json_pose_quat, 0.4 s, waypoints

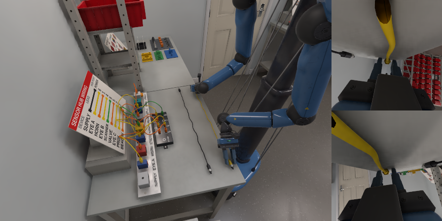R 259 -351 18, 1 -82 -57, 100 2 0, 28. L 256 303 18, 9 82 -57, -99 11 0, 27. Base. Camera 598 640 814, -7 -70 -71, -98 17 -7
{"right": {"position": [0.259, -0.351, 0.018], "rotation": [0.330, 0.621, 0.631, -0.325], "gripper": 0.028}, "left": {"position": [0.256, 0.303, 0.018], "rotation": [0.347, -0.590, 0.660, 0.308], "gripper": 0.027}, "base": [0.000, 0.000, 0.000]}

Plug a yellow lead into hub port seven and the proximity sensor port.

{"right": {"rotation": [0.329, 0.621, 0.632, -0.325], "gripper": 0.003}, "left": {"position": [0.255, 0.304, 0.017], "rotation": [0.345, -0.591, 0.661, 0.308], "gripper": 0.001}, "base": [0.001, 0.000, -0.001]}
